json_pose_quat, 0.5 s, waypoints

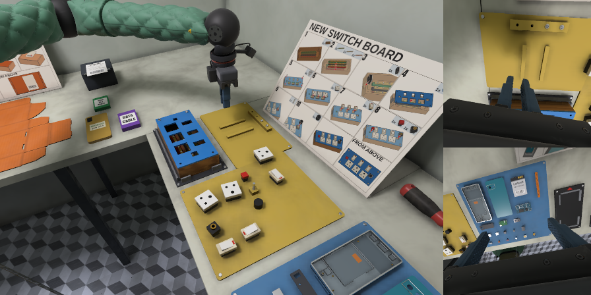R 704 -314 233, 0 0 -100, 0 -100 0, 110. L 727 353 83, -1 0 -100, -18 -98 0, 16. Base. Camera 459 -243 489, 28 69 -67, 90 -42 -6
{"right": {"position": [0.704, -0.314, 0.233], "rotation": [0.000, 1.000, 0.000, -0.002], "gripper": 0.110}, "left": {"position": [0.727, 0.353, 0.083], "rotation": [0.001, -0.996, 0.090, 0.003], "gripper": 0.016}, "base": [0.000, 0.000, 0.000]}

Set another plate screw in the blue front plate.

{"right": {"position": [0.704, -0.315, 0.233], "rotation": [0.000, 1.000, 0.000, -0.001]}, "left": {"position": [0.822, 0.300, 0.052], "rotation": [-0.001, -0.999, -0.048, -0.001]}}
